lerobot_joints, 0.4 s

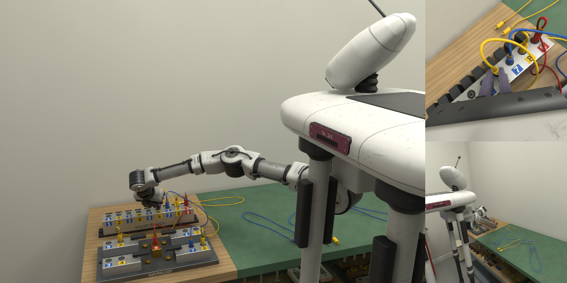R joints -32 96 -118 46 74 -86 110, 789 471 96, 58 -32 -75, -49 -87 -1, 13. Torso joints 668. Base. Camera -588 589 774, 93 -24 -29, -26 -96 -2
{"j1.pos": -31.8, "j2.pos": 95.6, "j3.pos": -118.1, "j4.pos": 46.1, "j5.pos": 74.1, "j6.pos": -85.8, "j7.pos": 109.9, "grip.pos": 11, "t1.pos": 667.7, "forward.pos": 0.0, "left.pos": 0.0, "turn_left.pos": 0.0}

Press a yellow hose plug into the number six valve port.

{"j1.pos": -32.3, "j2.pos": 93.7, "j3.pos": -118.1, "j4.pos": 44.3, "j5.pos": 73.8, "j6.pos": -84.7, "j7.pos": 109.3, "grip.pos": 0, "t1.pos": 667.0, "forward.pos": 0.1, "left.pos": 0.1, "turn_left.pos": 0.0}
